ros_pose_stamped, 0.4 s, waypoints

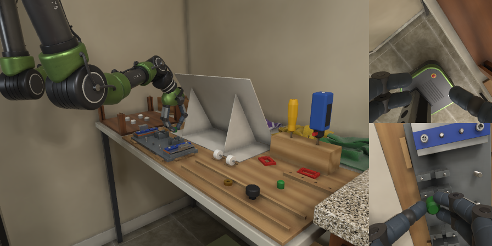R 528 9 88, 0 -1 -100, -100 9 -1, 8, tips 0 -12 145, 12 12 147, -12 14 147. L 326 423 159, 0 0 -100, 75 -66 0, 40, tips 0 29 129, 12 -28 131, -12 -28 131. Base. Camera 44 -775 366, 54 80 -28, 82 -57 -5
right_pose: {position: {x: 0.5280, y: 0.0090, z: 0.0880}, orientation: {x: 0.673, y: -0.739, z: 0.004, w: 0.000}}
right_gripper: {position: 0.0081}
right_thumb: {thumb_x: 0.0000, thumb_y: -0.0125, thumb_z: 0.1452}
right_index: {index_x: 0.0115, index_y: 0.0120, index_z: 0.1467}
right_middle: {middle_x: -0.0115, middle_y: 0.0136, middle_z: 0.1469}
left_pose: {position: {x: 0.3265, y: 0.4230, z: 0.1587}, orientation: {x: -0.911, y: -0.413, z: 0.002, w: 0.000}}
left_gripper: {position: 0.0399}
left_thumb: {thumb_x: 0.0000, thumb_y: 0.0292, thumb_z: 0.1291}
left_index: {index_x: 0.0115, index_y: -0.0280, index_z: 0.1308}
left_middle: {middle_x: -0.0115, middle_y: -0.0277, middle_z: 0.1308}
base: {forward: 0.0000, left: 0.0000, turn_left: 0.000}

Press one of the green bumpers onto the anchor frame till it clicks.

right_pose: {position: {x: 0.5204, y: 0.0500, z: 0.0598}, orientation: {x: 0.708, y: -0.707, z: -0.001, w: 0.000}}
right_gripper: {position: 0.0000}
right_thumb: {thumb_x: 0.0000, thumb_y: -0.0062, thumb_z: 0.1431}
right_index: {index_x: 0.0115, index_y: 0.0064, index_z: 0.1448}
right_middle: {middle_x: -0.0115, middle_y: 0.0067, middle_z: 0.1446}
left_pose: {position: {x: 0.3265, y: 0.4234, z: 0.1585}, orientation: {x: -0.911, y: -0.413, z: 0.002, w: 0.000}}
left_gripper: {position: 0.0395}
left_thumb: {thumb_x: 0.0000, thumb_y: 0.0292, thumb_z: 0.1290}
left_index: {index_x: 0.0115, index_y: -0.0276, index_z: 0.1307}
left_middle: {middle_x: -0.0115, middle_y: -0.0273, middle_z: 0.1308}
